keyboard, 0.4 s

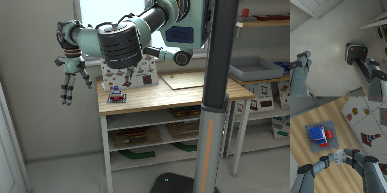R -122 588 1515, -21 97 13, 18 -9 98, 22, tips 0 -19 144, 12 20 146, -12 20 146. L -259 382 837, 0 100 0, 37 0 93, 126, tips 0 75 145, 12 -74 147, -12 -74 147. Base. Camera 717, 0 43 90, 100 1 0

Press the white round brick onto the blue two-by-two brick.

R> a64 f3 s43 k4 q9 l3 x15 thumb 0 1 0 index 0 -1 -1 middle 0 -1 0
